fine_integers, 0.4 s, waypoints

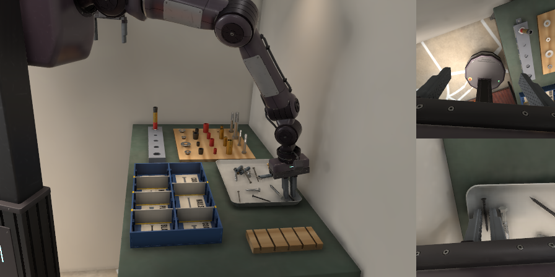R 228 -713 18, 7 -16 -99, -41 90 -17, 12. L 510 36 396, 0 0 -100, 0 -100 0, 110. Base. Camera -765 -666 571, 90 20 -37, 24 -97 6
22763,-71272,1842,-6610,30285,-2595,1155,51038,3552,39638,-31397,0,29,11000,0,0,0

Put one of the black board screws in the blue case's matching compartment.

22738,-71198,1623,-6627,30302,-2575,0,51042,3498,39639,-31389,-1,37,11000,-26,6,-5
